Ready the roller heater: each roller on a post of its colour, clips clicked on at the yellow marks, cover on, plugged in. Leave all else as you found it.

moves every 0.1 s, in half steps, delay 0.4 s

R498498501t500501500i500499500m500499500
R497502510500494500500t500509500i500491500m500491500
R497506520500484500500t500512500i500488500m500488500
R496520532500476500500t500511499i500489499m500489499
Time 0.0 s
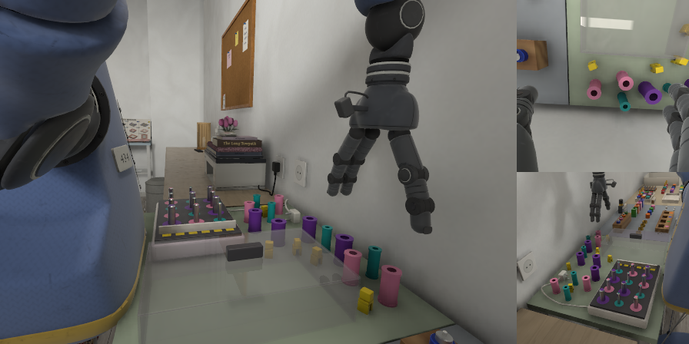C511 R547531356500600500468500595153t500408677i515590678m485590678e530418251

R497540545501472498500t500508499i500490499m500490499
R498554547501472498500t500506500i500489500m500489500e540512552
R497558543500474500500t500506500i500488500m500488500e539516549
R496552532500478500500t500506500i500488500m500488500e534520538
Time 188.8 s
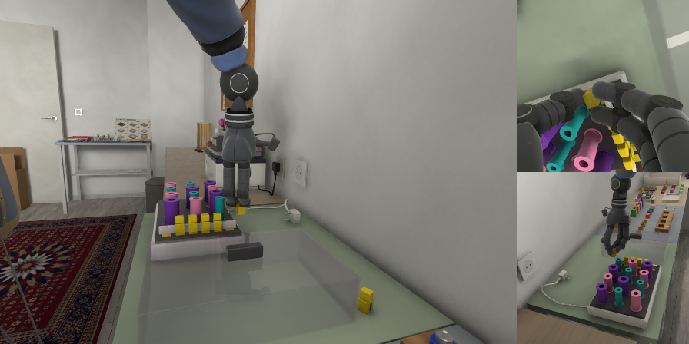C511 R486546399501599516489516402006t500468676i515497667m485496667e457431282

R407506469499500504500e482508460
R424528476e497518472
R446546484e508526484
R471548492e514528493
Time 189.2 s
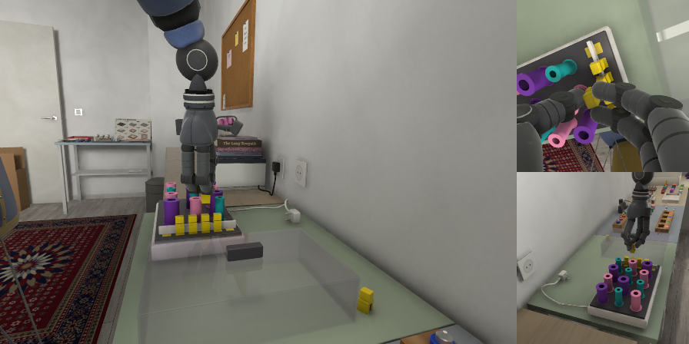C511 R466540392500599516489516402006t500468676i515497667m485496667e450428272

R486538498e515526498
R494520500499500502500e509516496
hold
hold
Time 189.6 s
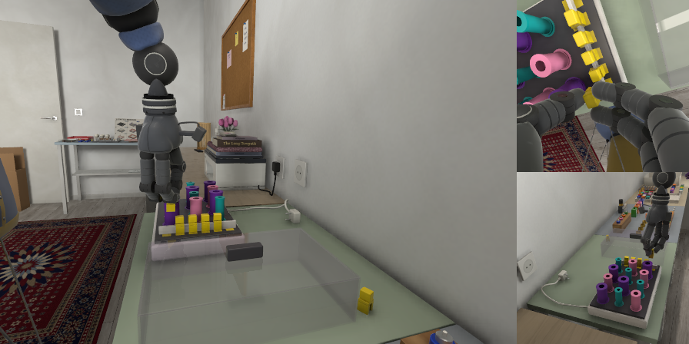C511 R452547387499599516489516402006t500468676i515497667m485496667e451432269

hold
R498500501500502494500
R496502501501502490500
R495506503500502492500
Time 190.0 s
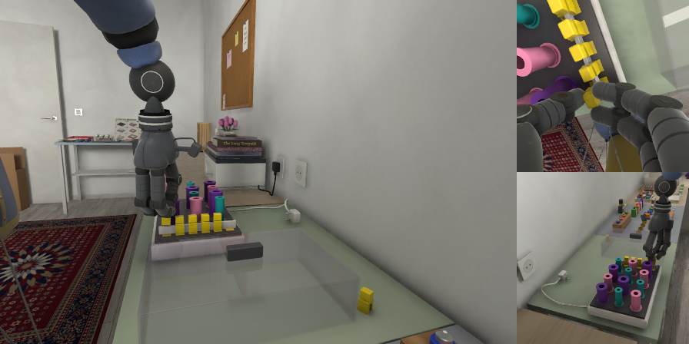C511 R451551387498599516488516402006t500468676i515497667m485496667e452433269

R498508501
R498510501
R498510501
R498510501
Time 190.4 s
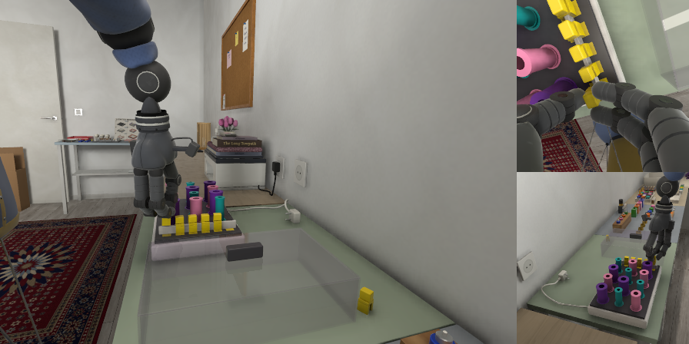C511 R451552387502599516488516402006t500468676i515497667m485496667e452433270

R498510501
hold
R498500501
hold
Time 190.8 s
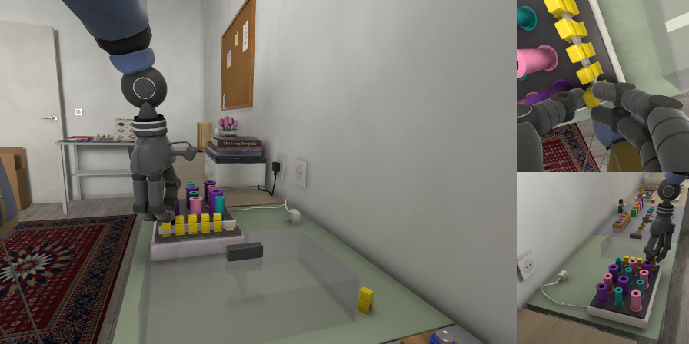C511 R451555387504599516488516402006t500468676i515497667m485496667e453434271

hold
Rt500489500i500503503m500503503
Ri500504504m500504504
Rt500489500i500505504
Rt500489500i500502501m500501500
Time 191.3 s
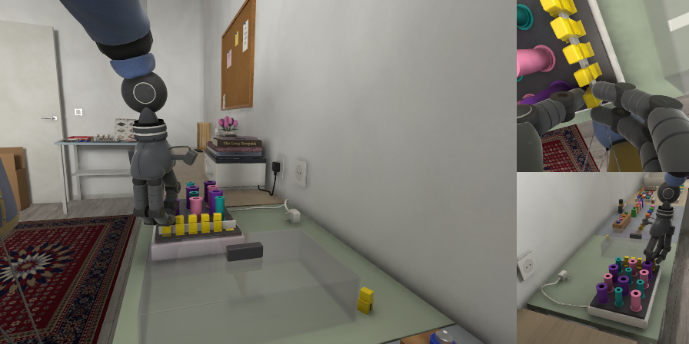C511 R451556387504599516488516402006t500468676i515497667m485496667e454435271

R497498503t500489500i500499499m500499499
Ri500498498m500499498
Rt500493501m500499499
Rt500497501
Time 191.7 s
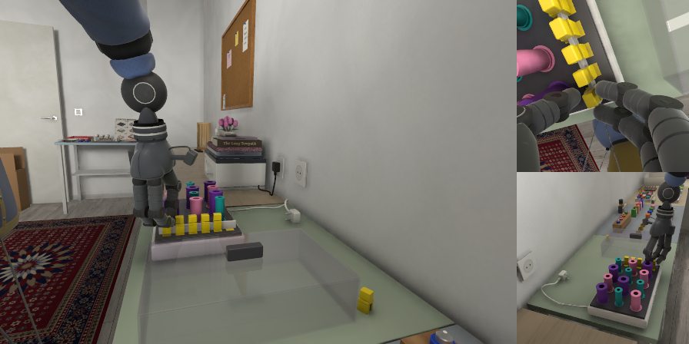C511 R451556387504599516488517402017t500460676i515501671m485500671e454435271

Rt500500502
Rt500503502
Rt500504501
Rt500504500
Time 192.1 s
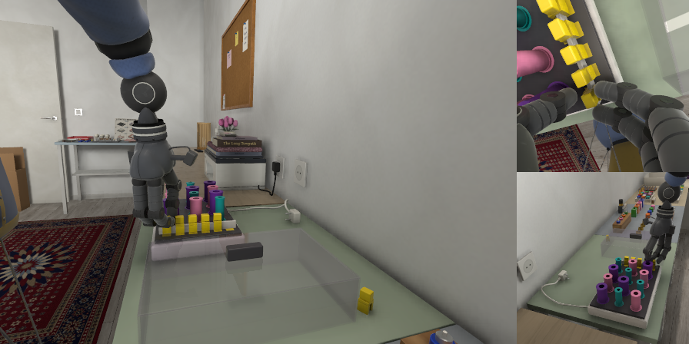C511 R451556386504599517487517402020t500457676i515499669m485498669e453435270

R498496501t500503498
R498482501494500500500t500500497
R498468501487500503500t500498498e495464526
R497464497484500504500t500497500i500500501m500501501e493460533
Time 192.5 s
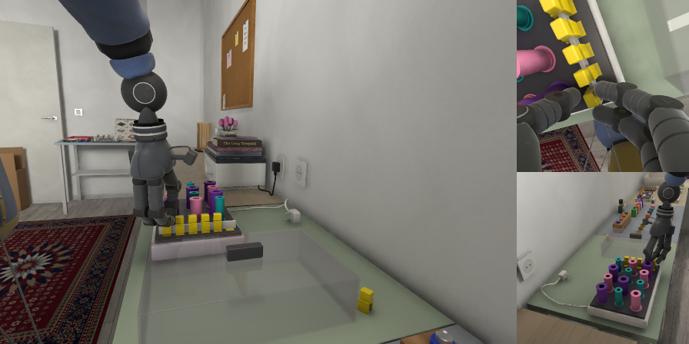C511 R451556387504599517487517402015t500462678i515499669m485498669e453435271

R496468491484500504500t500497501e491466527
R494480474484500504500m500501501
R495490464487498503500
R496500474491500502500
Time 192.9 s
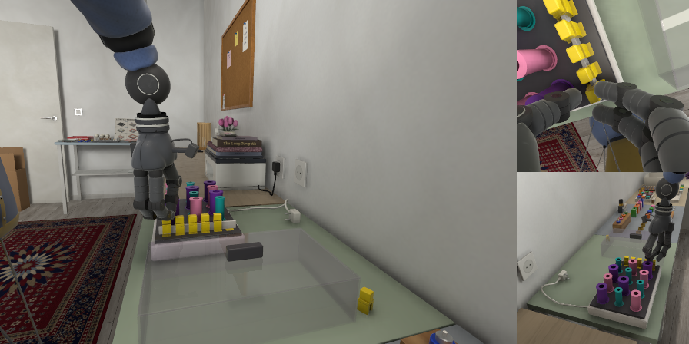C511 R451551387502600509487510401015t500462675i515499669m485499669e452429276

R498508493
R498514501
R498516501
R498518499
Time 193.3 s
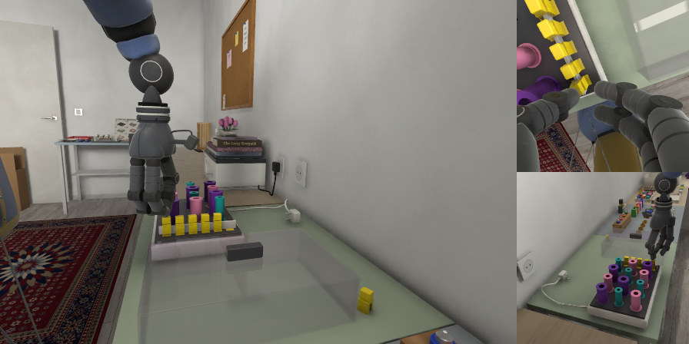C511 R450549380499600501488501401017t500460676i515499670m485499670e451425277

R498522499t500499502
R498526499t500499502
R498530499
R499532498
